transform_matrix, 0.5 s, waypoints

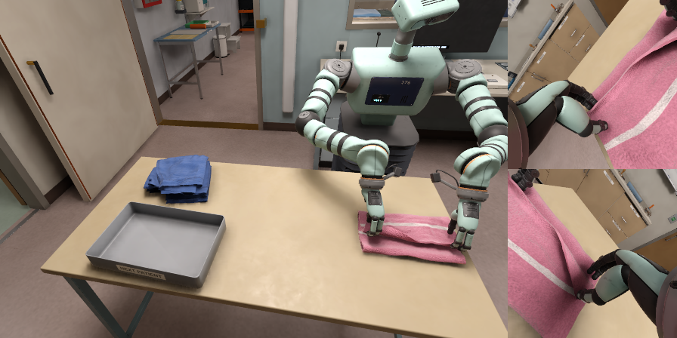R 695 -124 37, -5 0 -100, 100 7 -5, 33, tips 13 16 105, 18 63 105, 3 61 105. L 707 84 37, -6 1 -100, -100 7 6, 34, tips 13 -17 104, 18 -63 105, 3 -63 105. Base. Camera 1269 -323 653, -78 -18 -60, -19 98 -5
right matrix: -0.069 0.996 -0.054 0.695 0.998 0.069 -0.004 -0.124 -0.001 -0.055 -0.999 0.037; gripper: 0.033; thumb: 0.013 0.016 0.105; index: 0.018 0.063 0.105; middle: 0.003 0.061 0.105
left matrix: -0.070 -0.996 -0.057 0.707 -0.998 0.070 0.007 0.084 -0.003 0.057 -0.998 0.037; gripper: 0.034; thumb: 0.013 -0.017 0.104; index: 0.018 -0.063 0.105; middle: 0.003 -0.063 0.105
base: 0.000 0.000 0.000

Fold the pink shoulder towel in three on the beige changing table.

right matrix: -0.069 0.998 -0.003 0.703 0.998 0.069 -0.004 -0.124 -0.004 -0.003 -1.000 0.039; gripper: 0.037; thumb: 0.013 0.014 0.104; index: 0.018 0.064 0.105; middle: 0.003 0.065 0.105
left matrix: -0.072 -0.997 0.001 0.715 -0.997 0.072 0.000 0.085 0.000 -0.001 -1.000 0.039; gripper: 0.037; thumb: 0.013 -0.014 0.104; index: 0.018 -0.064 0.105; middle: 0.003 -0.064 0.105
base: -0.001 0.000 0.000
